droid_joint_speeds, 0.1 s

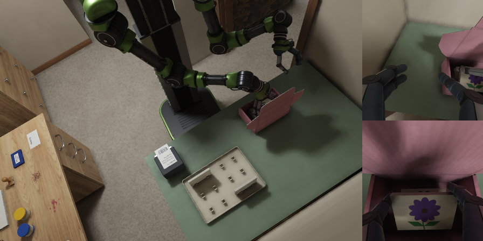R joints -50 31 68 14 -55 115, 552 298 931, 51 4 -86, 17 -98 5, 109, tips 0 -64 147, 12 56 150, -12 68 146. L joints 60 1 119 67 -111 52, 446 492 1028, 76 12 -64, 16 -99 0, 60, tips 0 39 145, 12 -38 146, -12 -38 146. Torso joints 666. Base. Camera 1052 -160 2189, -47 3 -88, 41 89 -19

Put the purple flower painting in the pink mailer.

[0.03, 0.07, -0.36, 0.07, 0.31, -0.17, 0.25, 0.000, 0.000, 0.000, 0.000, 0.000, 0.000, 0.000, 0.000, 0.000, 0.00, 0.00, 0.00, 0.00, 0.00, 0.00, 0.53, 0.000, 0.000, 0.000, 0.000, 0.000, 0.000, 0.000, 0.000, 0.000, 0.000, 0.000, 0.000, 0.00]
